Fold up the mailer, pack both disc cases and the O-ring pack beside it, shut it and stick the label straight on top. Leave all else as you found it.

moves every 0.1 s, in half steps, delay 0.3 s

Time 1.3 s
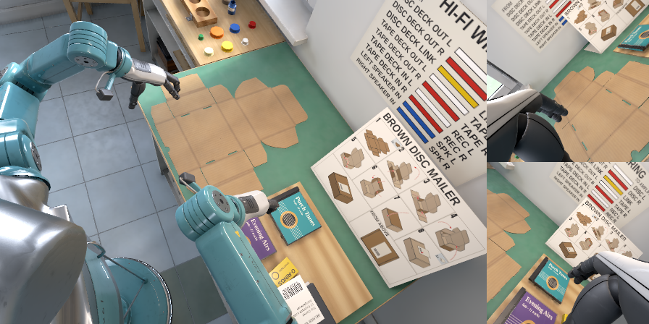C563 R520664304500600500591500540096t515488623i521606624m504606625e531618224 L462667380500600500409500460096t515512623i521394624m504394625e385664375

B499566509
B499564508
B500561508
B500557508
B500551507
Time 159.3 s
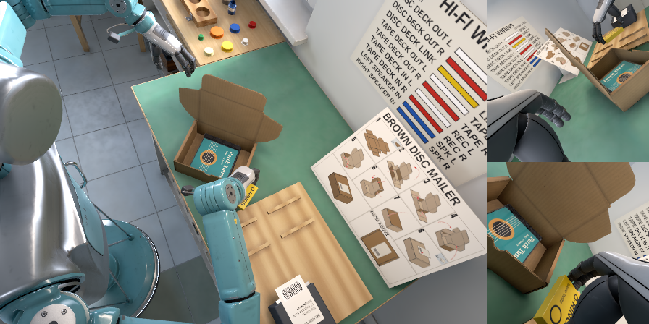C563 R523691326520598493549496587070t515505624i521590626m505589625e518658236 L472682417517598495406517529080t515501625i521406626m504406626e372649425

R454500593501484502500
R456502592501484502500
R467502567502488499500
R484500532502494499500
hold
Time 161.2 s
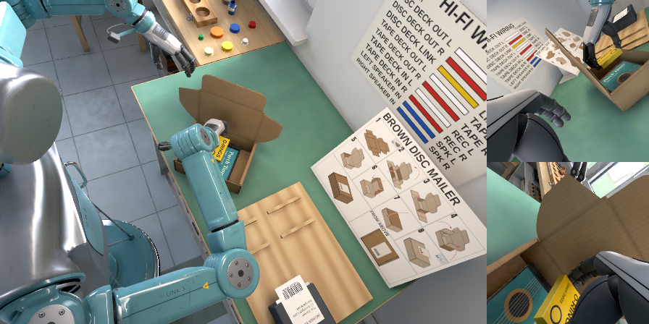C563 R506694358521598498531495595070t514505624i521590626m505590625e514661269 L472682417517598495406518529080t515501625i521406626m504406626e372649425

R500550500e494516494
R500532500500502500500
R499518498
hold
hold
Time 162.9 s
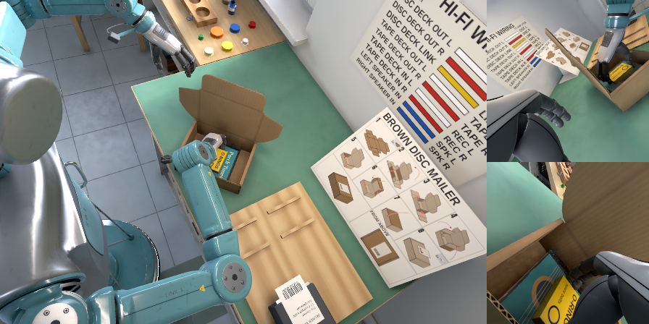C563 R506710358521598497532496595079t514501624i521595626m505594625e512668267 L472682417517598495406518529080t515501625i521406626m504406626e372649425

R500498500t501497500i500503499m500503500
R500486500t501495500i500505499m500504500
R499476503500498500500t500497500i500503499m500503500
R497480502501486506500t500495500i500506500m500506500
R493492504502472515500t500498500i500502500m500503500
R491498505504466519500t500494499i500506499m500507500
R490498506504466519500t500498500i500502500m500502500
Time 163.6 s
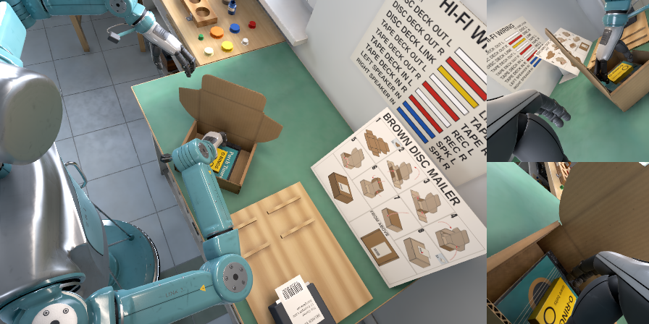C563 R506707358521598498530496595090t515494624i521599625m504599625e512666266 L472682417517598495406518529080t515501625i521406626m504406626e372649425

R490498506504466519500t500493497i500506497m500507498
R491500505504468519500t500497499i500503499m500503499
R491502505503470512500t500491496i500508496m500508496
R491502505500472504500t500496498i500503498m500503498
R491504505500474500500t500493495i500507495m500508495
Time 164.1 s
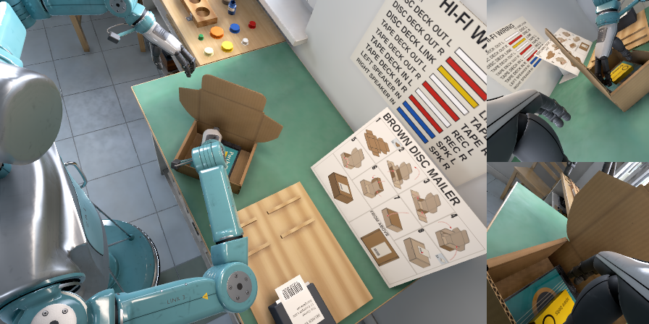C563 R503706359506600504504496600096t515489623i522605624m504606625e514665263 L472682417517598495406518529080t515501625i521406626m504406626e372649425

R490504503500474500500t500499499i500502498m499500500
R490504503500474500500t500496497i500511493m500505497
R493504504500478500500t498493496i500513492m500507496
R497504502500498500500i500513492m500507495
R498504501500518500500t499495497i500508494
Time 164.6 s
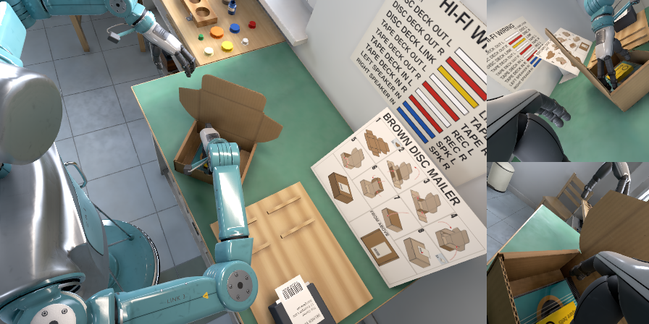C563 R500707361499600505476495597096t515480619i521610623m504614621e514664265 L472682417517598495406518529080t515501625i521406626m504406626e372649425

R508502507500528500500t501498499i500505496e502496499
R520500514500532500500t502499499i500504496
R531498522500536500500i500504496
R535500524500542500500i500503497
R537500525500546500500i500503497m499502500
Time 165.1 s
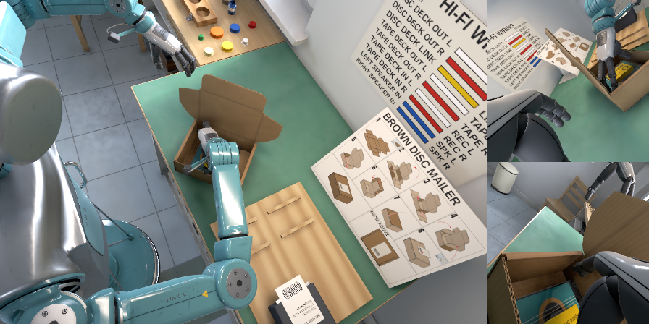C563 R501707362500600505484495599096t514474615i521619618m505620616e514664265 L472682417517598495406518529080t515501625i521406626m504406626e372649425

R536500526500546500500i500503496m499502499
R537500527500544500500
R536500526500544500500t501498498m498502499
R534500522502542499500t501497498i500499499
R521500516502534499500
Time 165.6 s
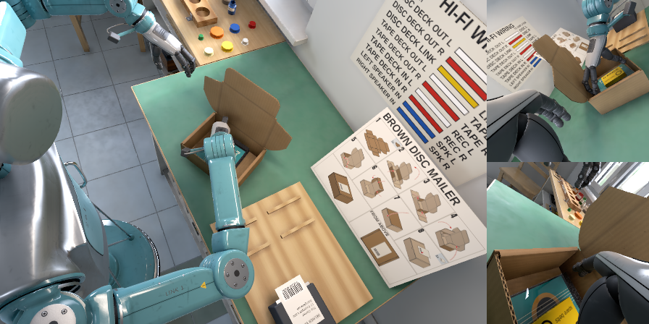C563 R510707369501600504522495597096t515474615i521621616m505620617e511665272 L472682417517598495406518529080t515501625i521406626m504406626e372649425

R475500489500520500500m499502499
R435500463500506500500e504514475
R444500467500492500500t501501501i500499501m500499501
R478500485500484500500t500505503i500496502m501496501
R496502498498486501500t500507503i500495502
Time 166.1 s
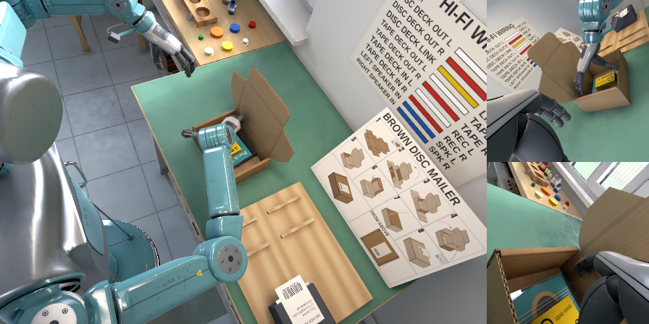C563 R511707370502600504548495587096t514473614i521620614m503622616e509667274 L473682417517598495406518529080t515501625i521406626m504406626e372649425

Rt500505503
Rt500495498i500504499m500502500
Rt500494497
hold
R501494502t500502501i500498501m500500501
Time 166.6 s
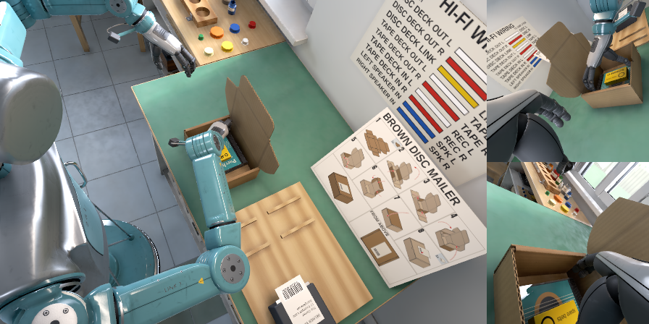C563 R506707367502600504541495591096t515479618i521616616m504618617e510667271 L472682417517598495406518529080t515501625i521406626m504406626e372649425

R499482503500496500500i500496502m500499501
R501468497t500501501i500496503m500497502
R504452484502496499500t500503502i500495504m500494504
R512442468502492499500t500508505i500495504
R519438452502490499500i500493504m500494503
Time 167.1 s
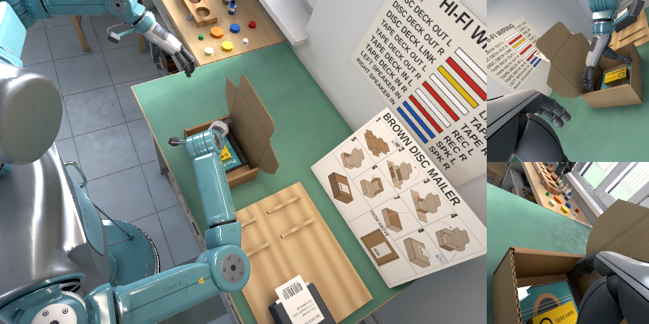C563 R506706368502600504540495592096t515476616i521619616m504620617e511666272 L472682417517598495406518529080t515501625i521406626m504406626e372649425

R529444437500486500500t500509504i500492504m500494503 L512500481501510502500t500504500i500496500m500496500
R540458417497480502500t500505503m500495503e528468417 L537500449503530505500
R549466405494476501500t500505502i500494503m500496503e523468404 L556500424505544509500t500506500i500494500m500494500
R551470399494474501500m500495502e513472402 L561500414506548510500
R549470400494474501500t500505502i500496502m500494502e505474405 L559502413507546508500t500505499i500495499m501494499
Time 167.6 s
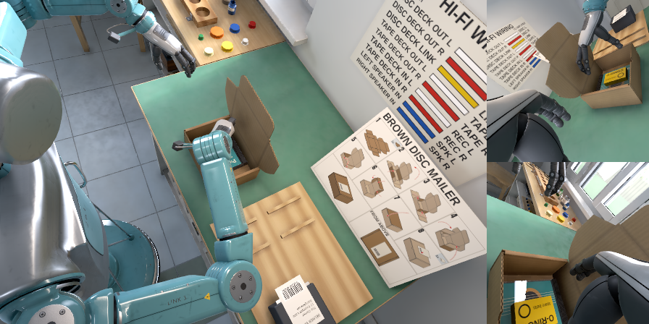C563 R511690356503600506530494595096t515485622i521609623m504611623e518658257 L474682415516599494408517534085t515503625i521403626m504404626e378654425

R549470400495474503500m500495501 L557504414507544508500t500504499i500496499m501495500
R549472409500472496500i500496501m500495500 L557512414506538506500t500505498i500495498m500494499
R547474425506466483500t500504501i501497500m500496500 L553518412505530504500t500505498i500495498m500494499
R539480448514460471500t500504501m500496500 L549524412505526504500
R532486475520458463500t500504500m500496500 L547526413505524504500t500507497i500492496m500494497
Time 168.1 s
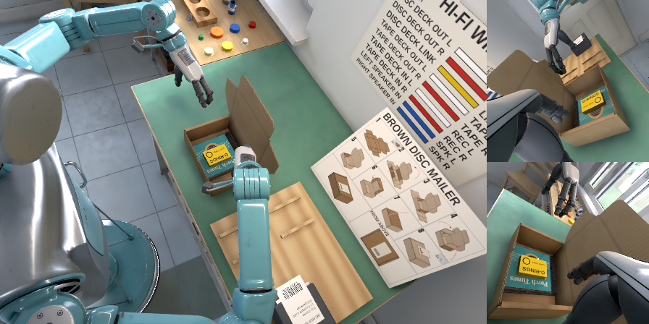C563 R524682329501600502507498600096t515491624i521601626m504604626e519652233 L490683392505600495429507570096t515510624i521396625m504396626e409663421

R527492494526458457500 L546528416504522502500t500501500i500497499m500500499
R524494502528458456500i500504498 L545528419504522502500t500505497i500491495m500495497
R524496505530458455500t500499500i500506498 L537540435503518501500t500502498i500494496m500497498
R525498507530458455500t500504501i500505499m500498500 L522558462502510499500t500507496i500487492m500492495
R525498507529460454500t500501500i500507498 L509570483500504500500t500502498i500496497m500499499
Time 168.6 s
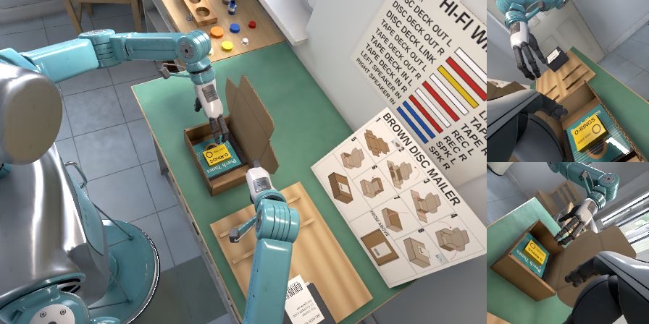C563 R534678321527593524469484594085t515496625i521595627m504598625e515654220 L503689370500600499447501585096t515517621i521393624m504390623e431666410

R525498507530460453500i500503499 L502568496t500505497i500489493m500495496
R526498506531460454500t500500499i500501499m500499500 L500562500t500502499i500496496m500499499
R527500507530458455500 L500556500t501507496i500491493m500494496
R527500507529458454500t500501500m500499500 L500540500t500505496
R527500507530460453500t500501500 L500518500i500496497
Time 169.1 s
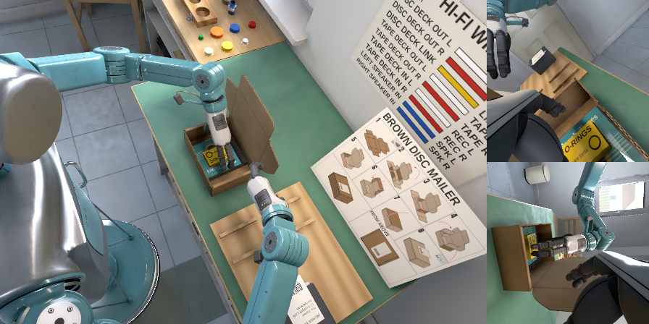C563 R542676324544566561430482569084t515498625i521598627m504596625e511662217 L507705362500600500453500588096t515522617i521385620m504383619e432673405

R522498506525468463500t500503500i500507498e499524531 Li500499499
R510498506512484481500t500507501i500505499m500498500
R504498502t500499500i500503498m500499500
Rt500498500
Ri500498499 Lt502501500
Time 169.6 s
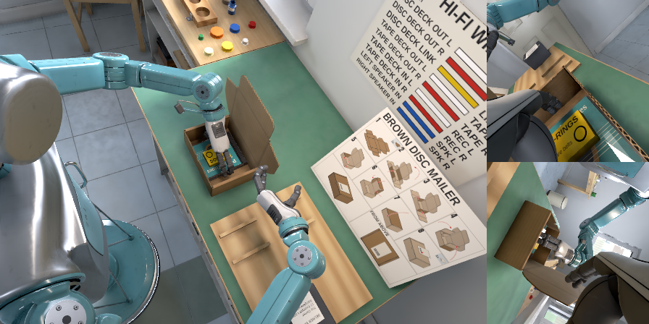C563 R548674327537532587408498540081t515500624i521597627m504595625e510670224 L507712362500600500453500588096t514527614i521378614m504378615e431675404

Ri500496500 L501502502
L502512503
L502522503e500500500
L504526502
L501522502
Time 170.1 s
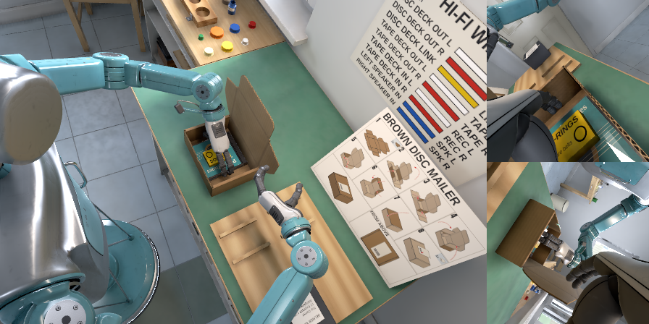C563 R548674327537532587408499539081t515500625i521596625m504594625e510670224 L507712362500600500453500588096t515528614i521378614m504378615e431675404

L500514500
L500504500
hold
Lt500497501i500504502m500503502
Lt500492504i500509506m500509506
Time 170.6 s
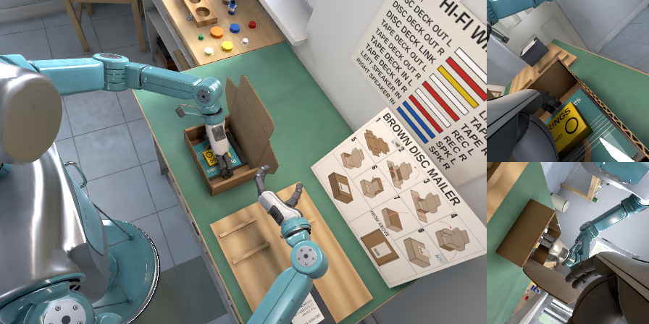C563 R548674327537532587408499539080t515500624i521595626m504594625e510670224 L507717363500600500453500588096t515528614i521378614m504378615e431676403

Lt500488507i500512508m500512508
Lt500492506i500505504m500512508
Lt500499500i500502500m500499498
Lt501496501i500504501
Lt501495501
Lt501493503i500506503m500502501
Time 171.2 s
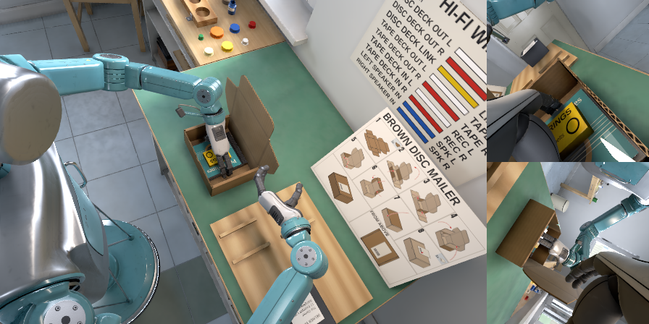C563 R548674327537532587408499540080t515500625i521595626m504594625e510670224 L508717362500600500453500588096t515525617i521382618m504385622e431675403

Lt500495502i499507503m500504502
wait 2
L504502502
L506502503
L508502502500502500500
R500500500 L508502502
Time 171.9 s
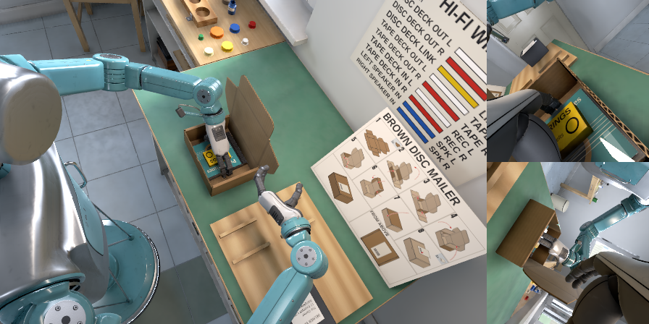C563 R548674327537532587408499539080t515500625i521595626m504594625e510670224 L508717363500600500453500588096t515523617i521383618m504384620e431676403

L508502502500502500500
L507502500
L504502500
hold
hold
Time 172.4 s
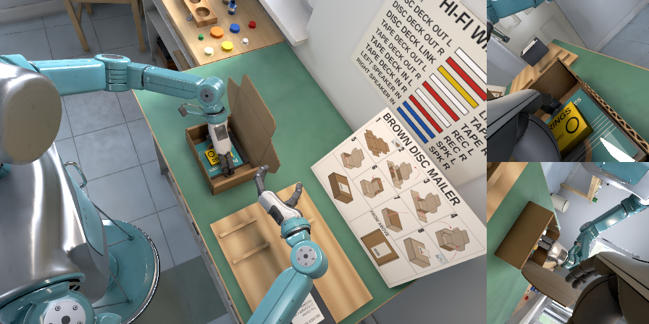C563 R548674327537532587408499539080t515500625i521595626m504594625e510670224 L509717363500600500454500589096t516523617i521383618m504385620e432675402

L500498500
L500496500
L503496501500502500500
L505498501
L508500502500502500500
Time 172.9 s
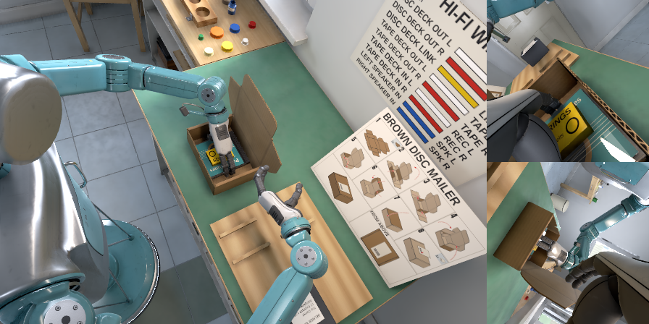C563 R548674327537532587408499540080t515500625i521595626m504594625e510670224 L510717364500600500455500589096t515523617i521384618m504385620e433675402

L508500502500502500500
hold
L501500502
hold
hold
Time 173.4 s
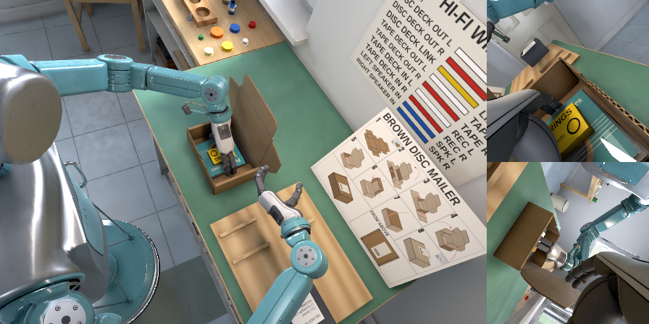C563 R548674327537532587408499539080t515500625i521595626m504594625e510670224 L511716364500600500456500590096t516523617i521384618m504385620e435674401

hold
Lt499497501i500502501m500501500
Lt500501500i499500500m499500500
Lt500501499i500499499m500499499
Lt499503499i500499499m500498499
Lt500503498i500498498m500498498
Lt499502499
Lt500501498i500499499
Lt500499500i500499500m500498499
Lm500498499
L500502500497500499500
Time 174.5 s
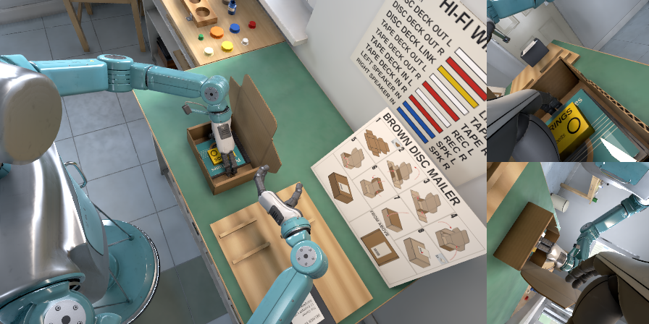C563 R548674327537532587408499539080t515500625i521595626m504594625e510670224 L511716364500600500456500590096t515527615i521381616m504383618e435674401

L500502500496500498500
L500502500496500498500
L500502500496500498500
hold
hold
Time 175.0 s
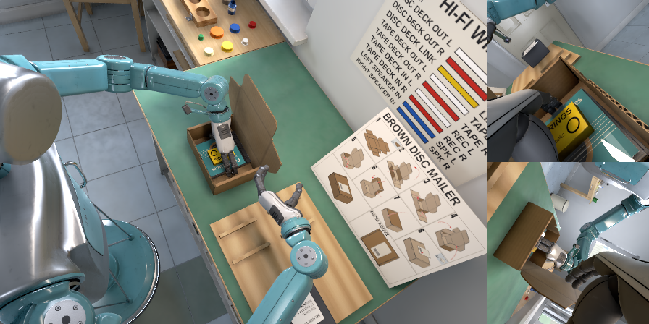C563 R548674327537532587408499539080t515500625i521595626m504594625e510670224 L511717364501600498456502590096t516526615i521380616m504381617e434675401

hold
Li500508505m500505504
Li500513508m500511507
Li500510506m500512507
Lt500496502i500503500m500498498
Lt499493504i500504501
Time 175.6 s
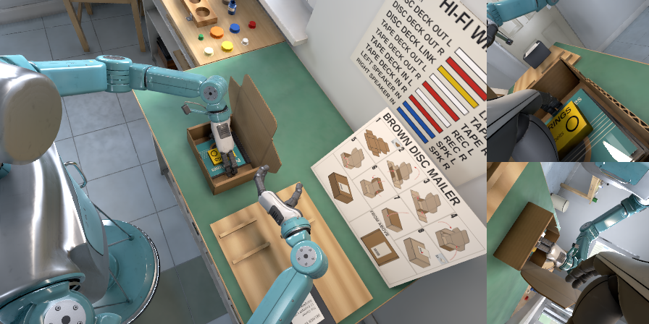C563 R548674327537532587408499539080t515500625i521595626m504594625e510670224 L511717364502600497456504590096t516526615i521382618m504383619e434675401

Li500504500
Lt500496502m500500499
Li499505502
hold
hold
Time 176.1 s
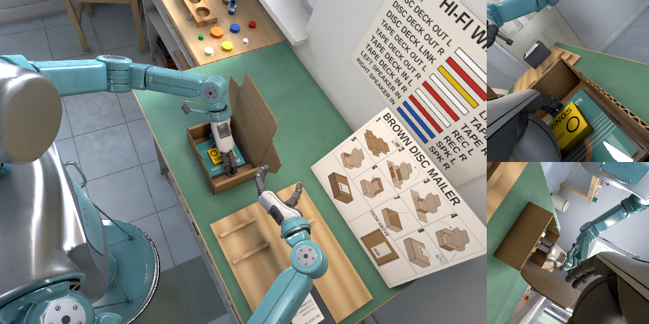C563 R548674327537532587408499539080t515500625i521595626m504594625e510670224 L511717364502600497456504590096t515523617i521383618m504383619e434675401

L502500499500502500500
L503500501500504500500
L503500501500504500500
L503498501500504500500
L503498501500504500500
L503500501
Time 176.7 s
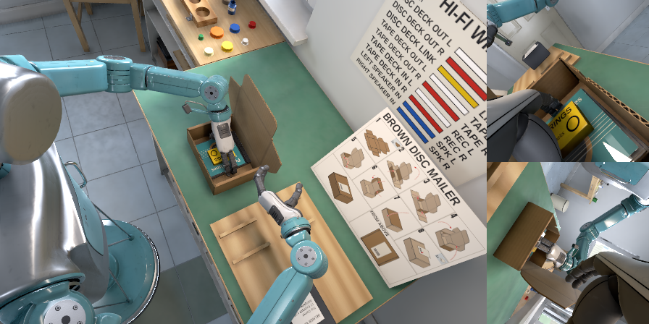C563 R548674327537532587408499539080t515500625i521595626m504594625e510670224 L512717364502600497458504591096t516523617i521383618m504384619e434675401

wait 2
Lt496498501i500504502
Lt500499500i500501501
Lt500500499i500499500m500499500
Lt500501499i500499499m500498499
Lt497503499i500499499m500497498
L500500500t499503498i500498498m500497497
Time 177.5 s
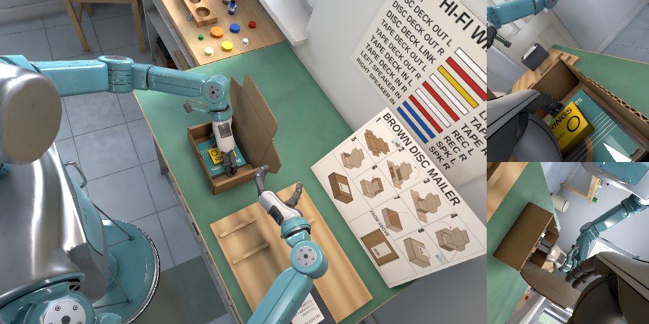C563 R548674327537532587408499539080t515500625i521595626m504594625e510670224 L512717364502600497460504591096t517523617i521381617m504384619e435674401

Lt500503497i500497497m500498498
Lt501503497i500498498
L500496500t500503498i499500500m500501501
L500474500t500502500i500501501
L499450498500498500500t501497502i500504503m500501502
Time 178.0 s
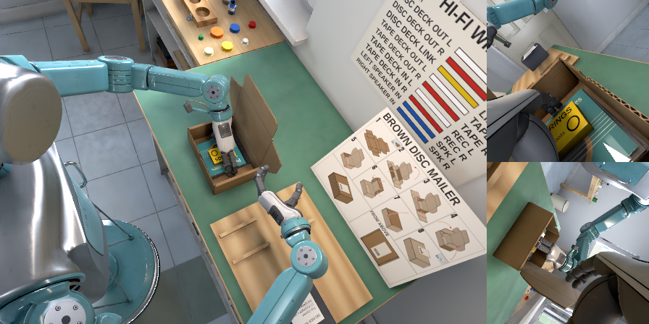C563 R548674327537532587408499539080t515500625i521595626m504594625e510670224 L512717364501600497460504591096t516525615i521379614m504380616e435674401

L498432497500494500500t500496503i501503502m500499500
L495424496500490500500t500495502i500505502m500501500
L494422501500486500500t500498501i500506503m500505503
L490426510500484500500t500495503i500505503m500508505
L478440538501480502500t500492505m500504503
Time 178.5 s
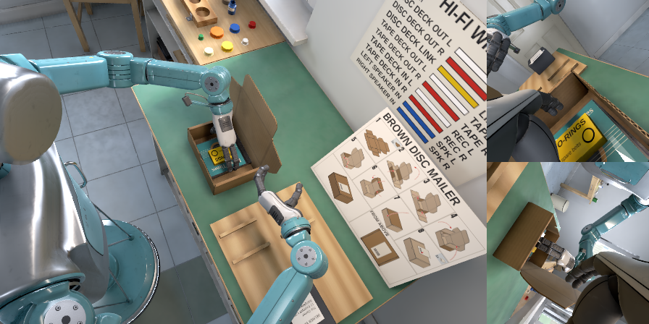C563 R548674327537532587408499539080t515500625i521595626m504594625e510670224 L511703364502600497456504590096t515524616i521383617m504381617e435670404

L465452568501478502500t500491506i500505504m500505504
L456462588501474502500t500492504i500504503m500504503
L452466597501474502500i500506503m500507503e432478551
L451468600502474503500t500494502i500509503m500506502e430474547
L453468599503474501500i500506502m500505501
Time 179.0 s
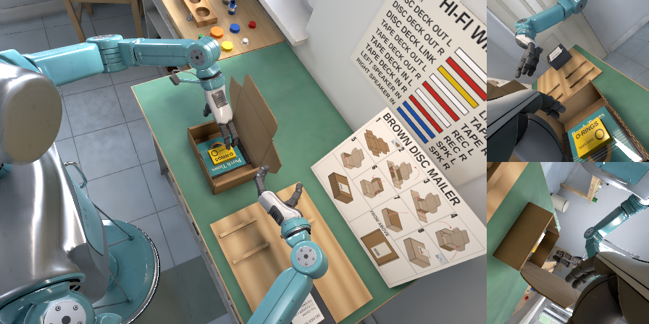C563 R548674327537532587408499539080t515500624i521595626m504594625e510670224 L504688376502600498439503580096t515514622i521389622m504389623e426665413

L462470591504484491500i500504501m500504501
L472474580508498477500m500506500
L491482556511516464500t500497500
L506488534517532453500t500495500m500505500
L515492519518540448500t500496500i501496498
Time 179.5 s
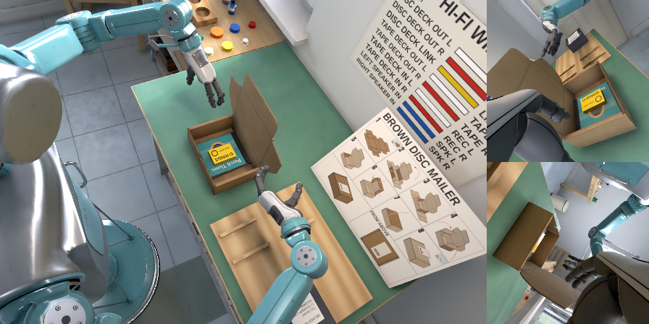C563 R548674327537532587408499539080t515500625i521595626m504594625e510670224 L494680401509600502428505569093t515508624i520404627m504397625e408660423

L518494515517540449500m500503500
L518496515517540449500t500497500i500494498
L518498515518542448500t500495501i500496499m500502500
R503500501 L520498514518542448500t500499500i500496498m500501500
R505500501 L521498516518540448500m500501500
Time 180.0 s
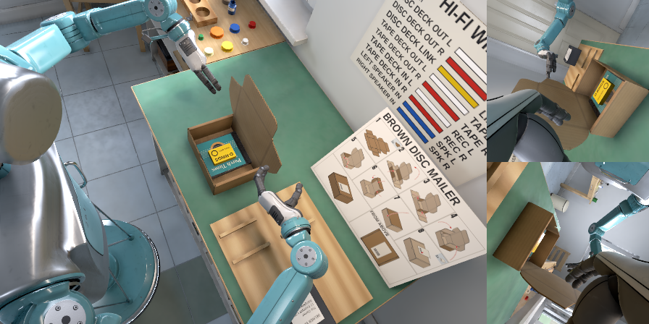C563 R548674327537532587408499539080t515500624i521595626m504594625e510670224 L498677407549587506456519588085t515503624i521405627m504403625e401663423

R505500501501502497500 L522500518518540448500m500501500
R505500501 L522500518518540448500t500500499m500502500
R505502501 L523498517518540448500t500499500m500501500
R505500501 L523498517516538452500
R504500502 L515500510510524469500t500496500i500494498m500502500
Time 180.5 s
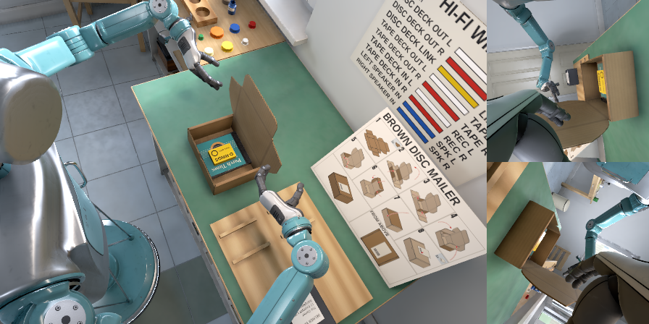C563 R549674327538531587408500540080t515500624i521595626m504594625e510670224 L504675411584554492500513599083t515502624i521405627m504404625e403671419

R501500502 L505500501505508488500t499500500i500493498m500501500
Lt500501500i500496498m500500501
L500500500m500499500
Lt500501500
R496500516500502500500 L511500487
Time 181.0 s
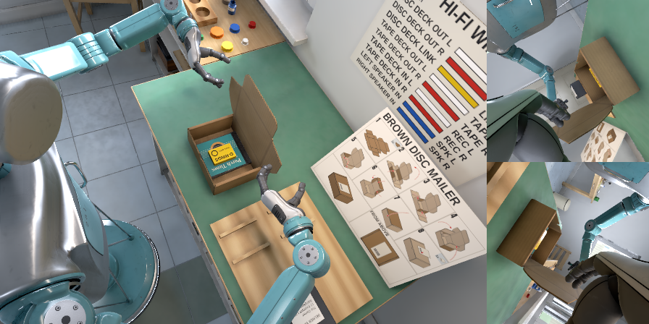C563 R550674328538531587408500540080t515500625i521595626m504594625e510670225 L508674413592531477524500597081t515500624i521402627m504406625e412673415

R486500547 L529500462500502500500
R480500565500504500500t500501500 L543500446t500498500i501494498m500501500e524504489
R478500566500506500500t500506500i500497500m500498500 L542500444500498500500t500491501i500497499m500503500
R479500551500508500500t500502500i500499500 L528500452501492502500t500495500i501496498m500505500
R482498533500512500500t500504500i500496500m500495500 L514500464500488500500i500502498m500505500
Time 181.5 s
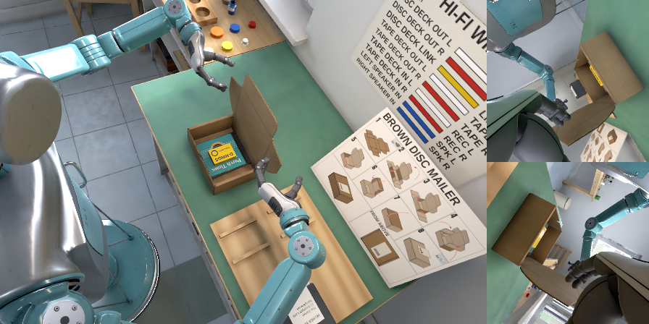C563 R548674334539531587409500541080t515500624i521594626m504594625e511671228 L512674408592531476525500597081t515501624i520405627m504405625e414674414

R486500520500516500500t500504500i500496500m500495500e501492490 L507502475500484500500t500498499i500503498m500505500
R486500512500516500500m500495500 L502500480500484500500t500497500i500504498m500505500
R485500511500518500500t500504500i500493500m500495500 L500500479500484500500t500495500i500507499m500505500
R485500511500520500500t500504500i500496500m500495500 L498500480500482500500t500495500i500511500m500505500
R484500512500522500500t500499500i500492500m500495500 L498500480500478500500t500501500i500512500m500505500
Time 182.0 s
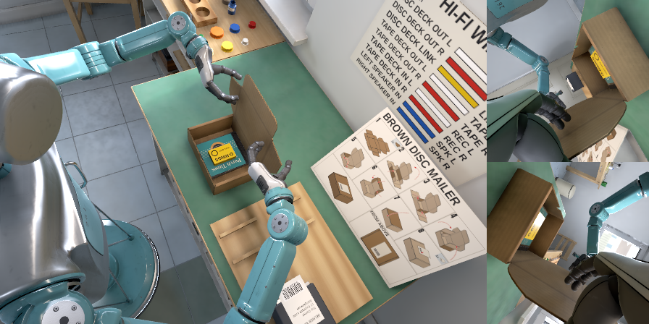C563 R543674344549531581415500552068t515506625i521589626m504588625e512670231 L518674398594531487514500599069t515494624i521408626m504413625e413677412

R481500511500524500500i500496500m500495500 L497500479500474500500i500505500m500505500
R476500514500526500500i500492500m500491500e493516508 L498500476500472500500i500505500m500505500
R475500517500532500500t500503501i500495500m500495500e480548525 L497500474500468500500t499497500i500505500m500505500
R476500518500538500500t500503501i500495500m500495500e469570546 L497502471500464500500t499497501m500505500
R482502517500544500500i500494500m500495500e459580561 L499502470500458500500i500505500m500505500
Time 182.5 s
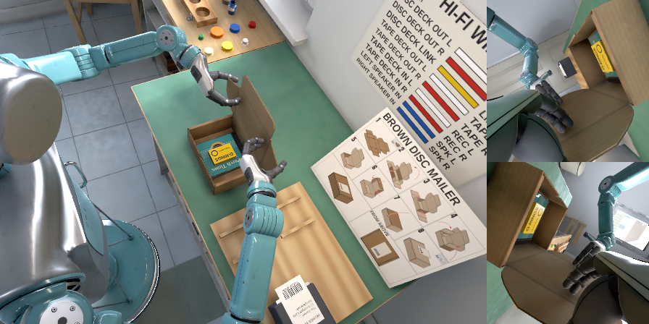C563 R540674346566531569428500569066t516500624i521580626m504580625e512670229 L517674394595532508492500600064t516499624i521420625m504420625e405680412

R486502515500548500500t500503501i500494500e452578574 L501502474500456500500i500505500m500505500
R487502514500548500500i500497500m500498500e448568583 L503502477499454498500t501497500i500505500m500505500
R489502513500548500500t501509501i500498499e449556587 L502502480499452498500t501493501i500501500m499500500
R489504513501550502500t501516501i500495498m500498499e451542588 L505502481500450500500t501486501i500504499m500500499
R488502511499542503500t501516501i500494499e468520574 L503500485498458501500t502484501i500505498m500501499
